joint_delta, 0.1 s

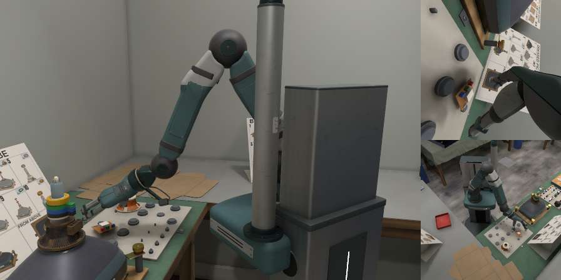R joints -57 21 136 -37 -62, 361 419 70, 74 16 -65, -20 98 1, 96, tips 15 -12 123, 23 106 124, 6 98 126. Torso joints 489. Base. Camera -579 631 473, 83 -51 -21, -52 -85 0

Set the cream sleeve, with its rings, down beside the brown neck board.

Rt500500500i501500500m501509499 B500500500
